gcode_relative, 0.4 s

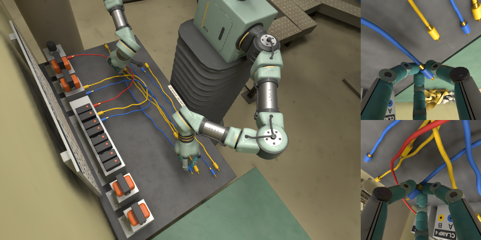R 480 -198 83, 12 -44 -89, 93 37 -6, 8, tips 0 -18 149, 8 6 147, -7 6 147. L 443 397 82, 6 45 -89, -97 25 6, 9, tips 0 17 149, 8 -6 147, -7 -7 148. Base. Camera 725 536 962, -36 -33 -87, -83 53 15

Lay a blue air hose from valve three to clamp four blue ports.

T1 G91 G1 X27.8 Y-1.1 Z3.7 A0.1 B-0.3 C15.2 S0.0
T2 G91 G1 X38.7 Y-32.7 Z3.4 A0.1 B-1.0 C-16.2 S0.0
